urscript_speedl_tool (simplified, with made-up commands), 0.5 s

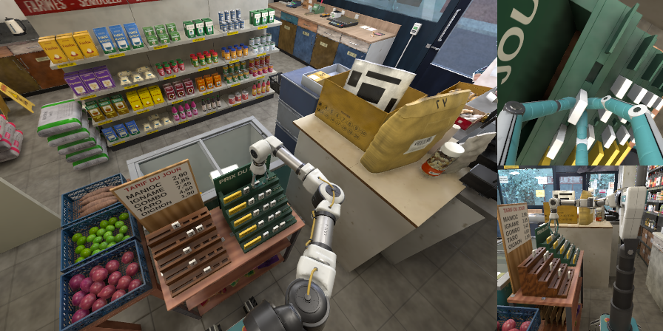R 44 956 675, -2 100 4, 48 4 -88, 9, tips 0 -12 200, 8 7 201, -7 7 200. Base. Camera 1187, 0 76 65, 100 0 0

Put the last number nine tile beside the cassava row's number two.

speedl(in_tool([-0.001, 0.000, 0.012, 0.00, 0.00, 0.00]), a=5)
rq_move(255)
set_thumb([0.000, 0.000, 0.000])
set_index([0.000, 0.000, 0.000])
set_middle([0.000, 0.000, 0.000])
set_base([0.000, 0.000, 0.000])
